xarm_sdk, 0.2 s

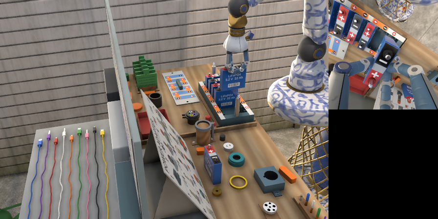R 418 59 222, 0 -1 -100, -3 100 -1, 18, tips 0 -28 146, 8 10 141, -3 10 142. Base. Camera 873 1210 838, -12 -83 -54, -98 18 -5
arm.set_servo_cartesian([418.0, 59.1, 221.9, -179.4, 0.1, -178.2])
arm.set_gripper_position(107)
arm.move_thumb(0.0, -27.9, 146.4)
arm.move_index(7.7, 9.8, 141.4)
arm.move_middle(-3.4, 10.0, 142.1)
base.move(0.0, 0.0, 0.0)

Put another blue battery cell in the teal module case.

arm.set_servo_cartesian([417.9, 40.7, 171.4, -179.0, 0.2, -179.7])
arm.set_gripper_position(19)
arm.move_thumb(0.0, 1.8, 132.5)
arm.move_index(-10.3, -6.2, 126.9)
arm.move_middle(15.7, -9.3, 123.7)
